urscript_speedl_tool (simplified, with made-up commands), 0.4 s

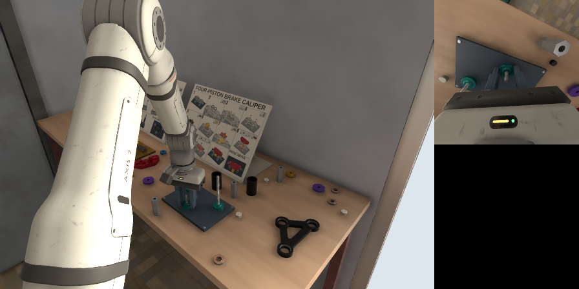R -100 547 652, 0 100 0, -95 0 32, 31. Base. Camera 571, -1 47 88, 100 1 0

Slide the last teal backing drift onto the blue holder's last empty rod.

speedl(in_tool([0.000, 0.000, 0.001, 0.00, 0.00, 0.00]), a=5)
rq_move(156)
set_base([0.000, 0.000, 0.000])
